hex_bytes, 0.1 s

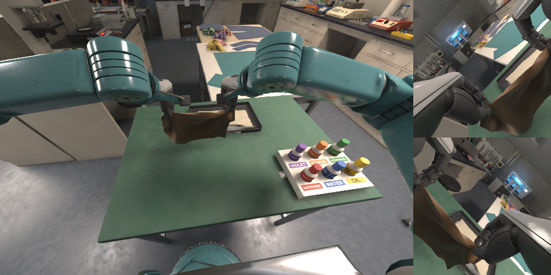R 65 273 350, -2 99 13, -24 -13 96, 0, tips 15 39 123, 21 54 125, 4 55 124. L -113 270 327, -2 99 14, 3 14 -99, 0, tips 16 -42 123, 21 -56 125, 4 -53 124. Base. Head -8 50. Camera 1264, 0 77 64, 100 0 0

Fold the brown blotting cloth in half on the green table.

7FA8057FF800800800FFF800800800800800800800800800800800800800800800FF2800800800800800800800800800800800800800800
